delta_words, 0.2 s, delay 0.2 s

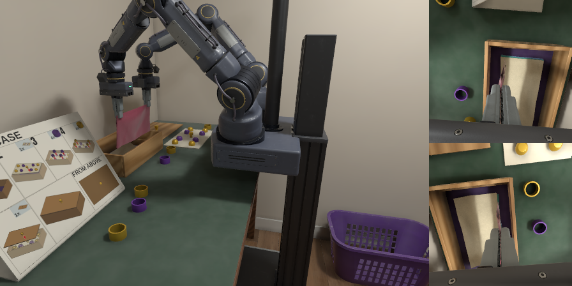R -296 233 1236, 0 100 0, 97 0 -26, 2. L -353 235 1021, 0 100 0, -97 0 25, 2. Base. Camera 464, 1 32 95, 100 -2 0

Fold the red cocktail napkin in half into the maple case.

R near 1 tipaway 0 close 2 L near 1 tipaway 0 close 2 B500500500
